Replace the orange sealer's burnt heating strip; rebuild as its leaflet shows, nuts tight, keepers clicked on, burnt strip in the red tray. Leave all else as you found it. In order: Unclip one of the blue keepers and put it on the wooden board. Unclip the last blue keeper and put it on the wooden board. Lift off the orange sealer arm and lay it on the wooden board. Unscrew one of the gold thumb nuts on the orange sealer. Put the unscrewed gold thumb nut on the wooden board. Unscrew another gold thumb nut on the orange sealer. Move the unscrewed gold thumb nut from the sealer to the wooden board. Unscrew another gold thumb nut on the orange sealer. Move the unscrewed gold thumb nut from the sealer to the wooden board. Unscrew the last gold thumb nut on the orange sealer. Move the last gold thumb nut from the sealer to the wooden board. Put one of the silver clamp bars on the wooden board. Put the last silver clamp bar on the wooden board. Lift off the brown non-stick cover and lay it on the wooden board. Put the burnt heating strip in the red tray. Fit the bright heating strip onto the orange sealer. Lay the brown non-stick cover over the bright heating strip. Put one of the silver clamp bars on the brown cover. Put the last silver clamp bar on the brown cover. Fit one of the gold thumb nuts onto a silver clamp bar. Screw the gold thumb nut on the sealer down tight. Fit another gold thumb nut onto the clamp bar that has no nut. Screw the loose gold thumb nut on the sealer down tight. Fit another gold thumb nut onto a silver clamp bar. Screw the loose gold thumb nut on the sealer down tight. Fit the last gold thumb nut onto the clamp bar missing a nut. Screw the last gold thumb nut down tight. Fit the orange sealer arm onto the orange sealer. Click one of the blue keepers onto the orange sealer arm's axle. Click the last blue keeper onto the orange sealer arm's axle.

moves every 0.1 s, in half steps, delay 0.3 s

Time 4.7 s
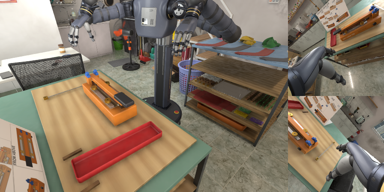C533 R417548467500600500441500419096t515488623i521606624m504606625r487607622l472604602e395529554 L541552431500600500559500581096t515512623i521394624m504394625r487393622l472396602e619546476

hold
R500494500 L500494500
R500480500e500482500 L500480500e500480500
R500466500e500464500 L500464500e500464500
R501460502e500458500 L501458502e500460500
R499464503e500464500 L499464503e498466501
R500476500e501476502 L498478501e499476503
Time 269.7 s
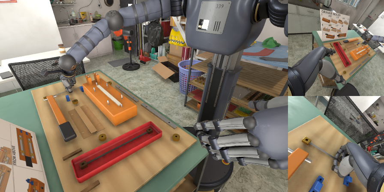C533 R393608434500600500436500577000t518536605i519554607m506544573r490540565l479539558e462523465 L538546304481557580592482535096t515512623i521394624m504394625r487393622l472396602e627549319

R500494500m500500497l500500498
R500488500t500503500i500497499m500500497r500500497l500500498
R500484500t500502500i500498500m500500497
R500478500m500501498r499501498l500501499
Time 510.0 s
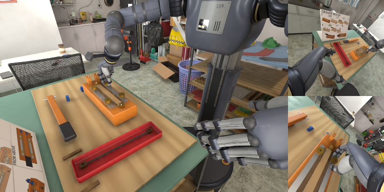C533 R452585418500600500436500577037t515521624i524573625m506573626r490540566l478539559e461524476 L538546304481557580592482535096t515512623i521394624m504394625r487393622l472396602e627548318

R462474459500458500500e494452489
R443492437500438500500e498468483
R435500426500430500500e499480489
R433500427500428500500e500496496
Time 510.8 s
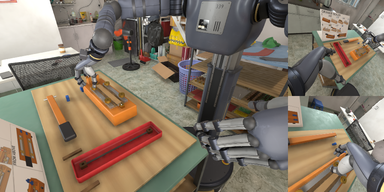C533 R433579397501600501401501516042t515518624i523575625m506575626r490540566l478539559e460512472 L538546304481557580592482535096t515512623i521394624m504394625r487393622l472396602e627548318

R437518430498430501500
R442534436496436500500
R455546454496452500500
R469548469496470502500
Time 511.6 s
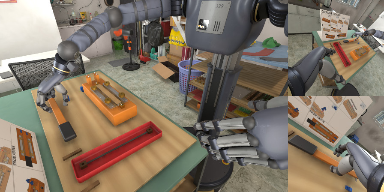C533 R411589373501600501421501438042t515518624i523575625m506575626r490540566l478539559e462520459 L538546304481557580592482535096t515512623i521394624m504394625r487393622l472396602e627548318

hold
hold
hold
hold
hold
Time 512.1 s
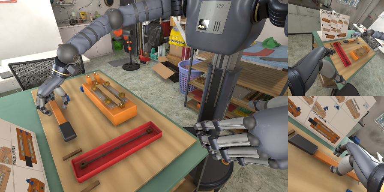C533 R411590372500600500422500437042t515518624i523575625m506575626r490540566l478539559e463521459 L538546304481557580592482535096t515512623i521394624m504394625r487393622l472396602e627548318

R499506503
R499512503
R498520501
R498526501
R500528500
R500524500501500502500
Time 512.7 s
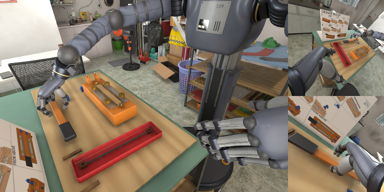C533 R411593373500600500422500437042t515518624i523575625m506575626r490540566l478539559e463522458 L538546304481557580592482535096t515512623i521394624m504394625r487393622l472396602e627548318

R502520499e503502494
R500512500
R498504501
hold
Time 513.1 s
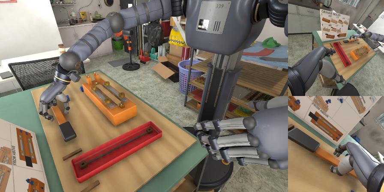C533 R411599373500600500422500437042t515518624i523575625m506575626r490540566l478539559e464525456 L538546304481557580592482535096t515512623i521394624m504394625r487393622l472396602e627548318

R501500502
hold
Rt500504500i500496500m500495500
Rt500505500i500495500
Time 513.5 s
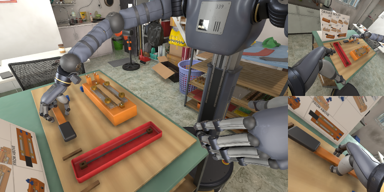C533 R411599373500600500422500437042t515518624i523575625m506575626r490540566l478539559e464525456 L538546304481557580592482535096t515512623i521394624m504394625r487393622l472396602e627548318

Ri500495500m500495500
Rt500504500i500495500m500494500
Ri500495500m500495500
Rt500503500i500495500m500494500
Rt499503500i500495500m500500499
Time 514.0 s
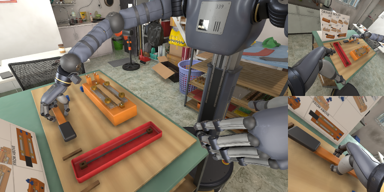C533 R411599373500600500422500437032t515523624i523570625m506570626r490540566l478539559e464525456 L538546304481557580592482535096t515512623i521394624m504394625r487393622l472396602e627548318

Rt499503501i500494500
Rt500503499i500498499m500496499
Rt501510497i499494498m500492498r500500498l501500498
Rt502518495i499491497m500489497r500500497
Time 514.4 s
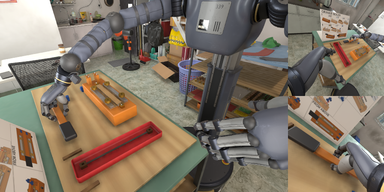C533 R411599373500600500422500437025t515525624i523565626m506566625r490540566l478539559e464525456 L538546304481557580592482535096t515512623i521394624m504394625r487393622l472396602e627548318

Rt502519495i499491497l501500497
Rt502519495i499490497m499490497r500500497
R500496500m499490496r500500497l500500498
R500494500r500500497l500500498
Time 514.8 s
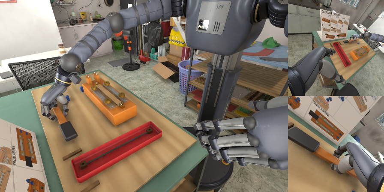C533 R411599373500600500422500437022t515527624i524564625m506564625r490540563l479539557e464525456 L538546304481557580592482535096t515512623i521394624m504394625r487393622l472396602e627548318

R500486500t502519494r500500497l500500498
R500478500
R500472500r500501497l500501498
R502468499
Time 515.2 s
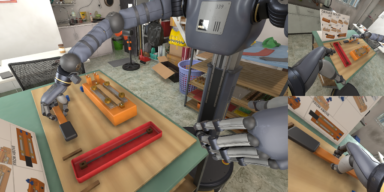C533 R411599373500600501422500437022t515527624i524564625m506563625r490540560l479540555e464524457 L538546304481557580592482535096t515512623i521394624m504394625r487393622l472396602e627548318

R502474499
R500484500r499501499l500501499
hold
hold
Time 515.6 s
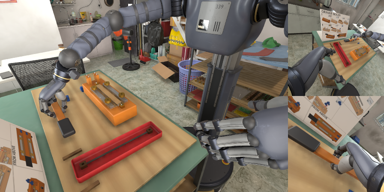C533 R411593373500600500422500437021t516527624i524564625m506564625r491541557l479541552e463522458 L538546304481557580592482535096t515512623i521394624m504394625r487393622l472396602e627548318

Rm500490496r500502499l500501499
hold
hold
R505492502
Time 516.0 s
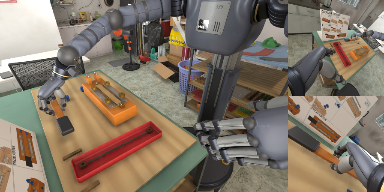C533 R411592373500600500422500437021t516527624i524564625m506564625r490542556l478541552e463521458 L538546304481557580592482535096t515512623i521394624m504394625r487393622l472396602e627548318

R512484505498500501500
R522466511497500504500
R536448517496500505500
R550432525495500507500
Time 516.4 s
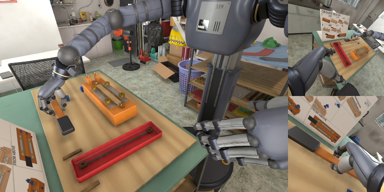C533 R411592373500600500422500437022t516527624i524564625m507564625r490543556l478542551e462521460 L538546304481557580592482535096t515512623i521394624m504394625r487393622l472396602e627548318

R562428530493500508500e490460567
R574436535493500508500e495466566
R584452538494500510500e499480566
R591474542492500511500e503498560
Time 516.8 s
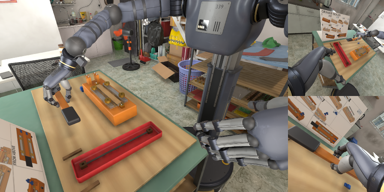C533 R420580377494600497422494438021t516527624i524564625m507564625r490543556l478542551e460513473 L538546304481557580592482535096t515512623i521394624m504394625r487393622l472396602e627548318

R594492543491500512500e505508552
R596500543491500512500e507514542
R594502544492500511500e507516537
R583506539492498511500e508520523
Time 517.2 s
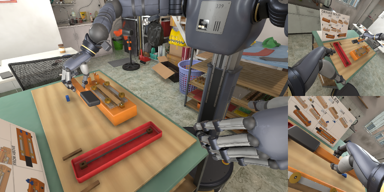C533 R438571385486598490423483438022t516527624i524564625m507563625r490543556l478542551e460512487 L538546304481557580592482535096t515512623i521394624m504394625r487393622l472396602e627548318

R566510530494498510500e505518513
R539514518
R515512506
R503508501
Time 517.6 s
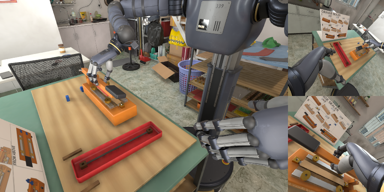C533 R457572394476596483426471440022t516527624i524564625m507563625r490543556l478542551e462516493 L538546304481557580592482535096t515512623i521394624m504394625r487393622l472396602e627548318

hold
hold
hold
hold
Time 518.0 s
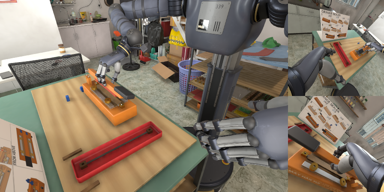C533 R460574395475595483426470440022t516527624i524564625m507563625r490543556l478542551e462517493 L538546304481557580592482535096t515512623i521394624m504394625r487393622l472396602e627548318

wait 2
R499500498
R498502496
R497506495
R498510496t503519494
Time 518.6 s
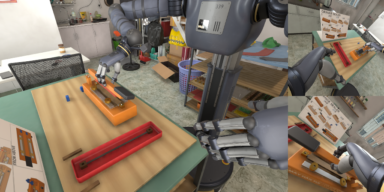C533 R460575395476595483426470440022t516527624i524564625m507563625r490543556l478542551e462517493 L538546304481557580592482535096t515512623i521394624m504394625r487393622l472396602e627548318

R501510502
R505508504
R508504507502500499500
R508500507506500494500
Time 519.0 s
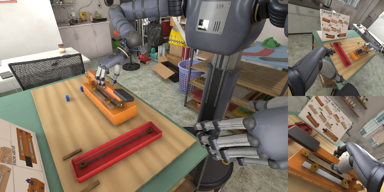C533 R460577394476595483426470440021t517527624i524564625m507563625r490543556l478542551e462518492 L538546304481557580592482535096t515512623i521394624m504394625r487393622l472396602e627548318

R501500502512502484500
R496502497519502476500
R493502495519500476500
R493504492516500480500
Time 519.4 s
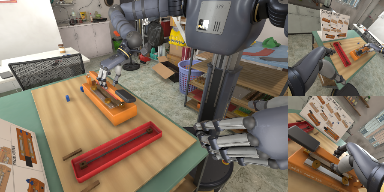C533 R461578396481597488424478439022t516526624i524563625m507563625r490543556l478542551e462518491 L538546304481557580592482535096t515512623i521394624m504394625r487393622l472396602e627548318

R495502496510500485500e497486486
R496500497506500490500
R499498498
hold
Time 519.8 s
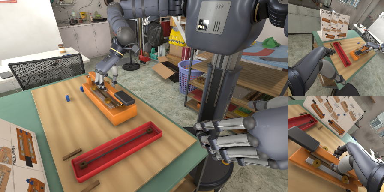C533 R460580395496600500422497437021t516527624i524563625m507563625r490543556l478542551e461514488 L538546304481557580592482535096t515512623i521394624m504394625r487393622l472396602e627548318

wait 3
R501500502
R498502501
R498506501
R500508500
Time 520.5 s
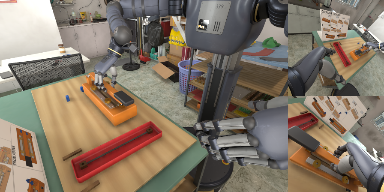C533 R460580395498600501422499437021t516527624i524563625m507563625r490543556l478542551e461514487 L538546304481557580592482535096t515512623i521394624m504394625r487393622l472396602e627548318

R500506500
R500502500
hold
hold
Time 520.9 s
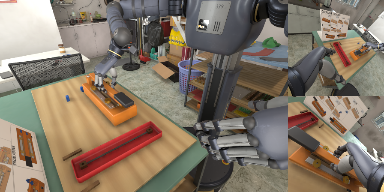C533 R460581395498600501422500437021t516527624i524563625m507563625r490543556l478542551e461515487 L538546304481557580592482535096t515512623i521394624m504394625r487393622l472396602e627548318

R500500500t501510498i499495499m499494498
Rt500499500i500499500m500499500
Rt500499500i500501500m500501500
R501502502t500498500i500503500m500503500
Rt500497500i500504500m500504500
Rt500494500i500508500m500509500r500499502l500499501
Rt500496500m500507500r500496504l501498505
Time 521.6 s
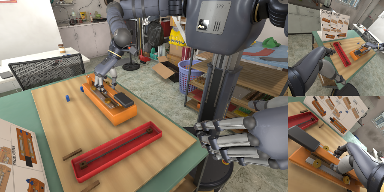C533 R459582395498600501422499437025t516524624i524565626m507565626r490543556l478542551e461515487 L538546304481557580592482535096t515512623i521394624m504394625r487393622l472396602e627548318

Rt499499500r500499505l500499503
Rr500499503l501498505
Rr500501504l500500503
hold
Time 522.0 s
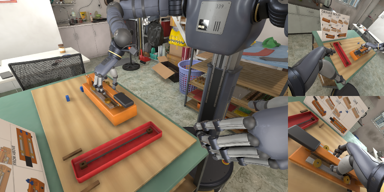C533 R460582395498600501422499437038t516520624i524573626m506573626r490541559l478541554e461515487 L538546304481557580592482535096t515512623i521394624m504394625r487393622l472396602e627548318

Rr500501503l500500502
Rr500500502
hold
Rr500499501
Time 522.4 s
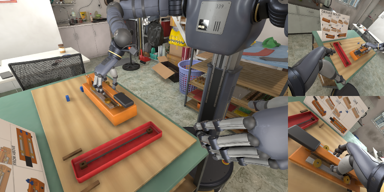C533 R460582395498600501422499437038t515521624i524573626m506573626r490541563l478540557e461515487 L538546304481557580592482535096t515512623i521394624m504394625r487393622l472396602e627548318

R500496500r500499501l501499501
R500490500
R500482500
R500472500
R500470500
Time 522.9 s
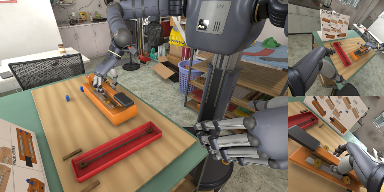C533 R460581395498600501422499437037t515521624i524573626m506573626r490540566l479539559e461515487 L538546304481557580592482535096t515512623i521394624m504394625r487393622l472396602e627548318

R502478499500498500500
R500488500
R500494500
hold
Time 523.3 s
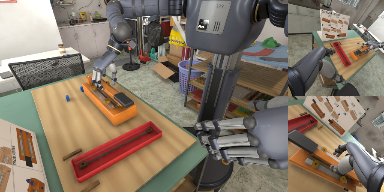C533 R460575395498600501423499437037t515521624i524573626m506573626r490540566l479539560e461512488 L538546304481557580592482535096t515512623i521394624m504394625r487393622l472396602e627548318

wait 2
Rt500499500i500502500m500499499
Rt500492502i498510502m499490495
Rt500481502i496521501m499475477
Rt500473499i495526498m499474462
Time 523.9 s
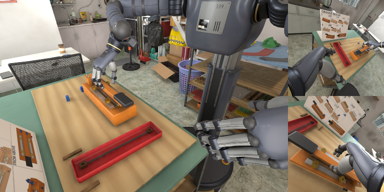C533 R460575395498600501423499436038t515521624i524574626m506573625r490540566l479539560e461512488 L538546304481557580592482535096t515512623i521394624m504394625r487393622l472396602e627548318

Rt500476497i496521497m498485461
Rm501494474
Ri495504498m501499489
Rm501499495
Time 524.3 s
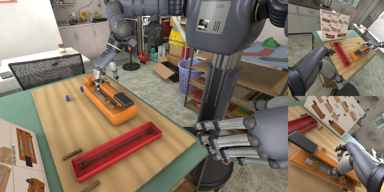C533 R460575395498600501423499436064t515494625i520601625m505545587r490540566l479539560e461512488 L538546304481557580592482535096t515512623i521394624m504394625r487393622l472396602e627548318

hold
Ri500501500
R498500501t500503501i500493502
R493500504t500511501i500481502
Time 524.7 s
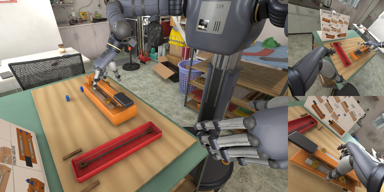C533 R460575395498600501423499436071t515488623i515605623m506543574r490540566l479539560e461512488 L538546304481557580592482535096t515512623i521394624m504394625r487393622l472396602e627548318

R485498506t500511501e501492506
R461496512t500512500i500488500e502486517
R435492519t500511500i500488500
R414492526t500513500i500488500
R401492531499500498500t500513500i500488500
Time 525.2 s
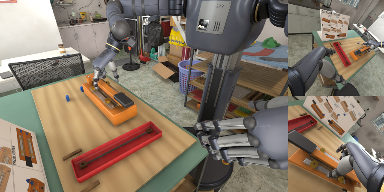C533 R457574395498600501423499436052t515499624i515588625m506543574r490540566l479539560e461510490 L538546304481557580592482535096t515512623i521394624m504394625r487393622l472396602e627548318

R395496534t500511500i500488500
R395500534t500510500i500495500
R399514532t500509500i500495500
R403530530t500506500i500499500e499508494
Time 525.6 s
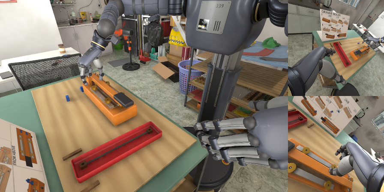C533 R437573402499600501423500436029t515514624i515573625m506543574r490540566l479539560e462510497 L538546304481557580592482535096t515512623i521394624m504394625r487393622l472396602e627548318

R412552527t501502499i501492498m500500499e496510484
R423568526t500501500i500498500m499500500e497522481
R434568520497502499500t500503500i500497500m499500500e497532477
R447558515t501510498i501493498m500500498r500500498l500501498
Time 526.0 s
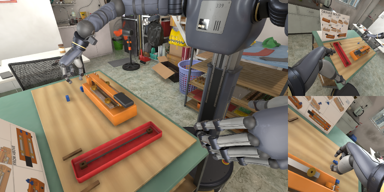C533 R415578409500600501423500436017t515524624i515568626m506543574r490540566l479539560e462511496 L538546304481557580592482535096t515512623i521394624m504394625r487393622l472396602e627548319

R465540512t500501500i500501500m500500501r500500501l500501500
R482522505t499500501i499504501r500500501l500500501
R494508501501500502500
R500502500
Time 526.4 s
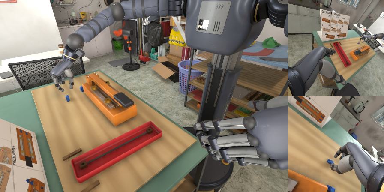C533 R401592413501600500422501437007t516529623i516561624m506543573r490540565l479539558e462517492 L538546304481557580592482535096t515512623i521394624m504394625r487393622l472396602e627548318

hold
hold
hold
hold
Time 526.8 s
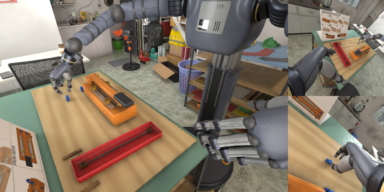C533 R400593413500600501423500437012t515527625i515566626m506543575r490540566l479539560e462518491 L538546304481557580592482535096t515512623i521394624m504394625r487393622l472396602e627548318

hold
R500500500500504500500
R500500500500508500500
R502500499500516500500
R504500500498520501500
R504500500500516500500
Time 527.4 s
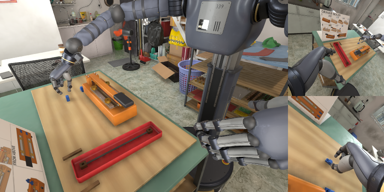C533 R400594413500600501421500438012t515527625i515566626m506543575r490540566l479539560e462518491 L538546304481557580592482535096t515512623i521394624m504394625r487393622l472396602e627548318

R500500500500512500500
hold
hold
hold
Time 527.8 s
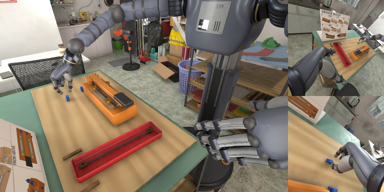C533 R400594413500600500414500449012t515527625i515566626m506543575r490540566l479539560e462518490 L538546304481557580592482535096t515512623i521394624m504394625r487393622l472396602e627548318

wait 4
R501504502
R503510501499502498500
R503516501
R500522500
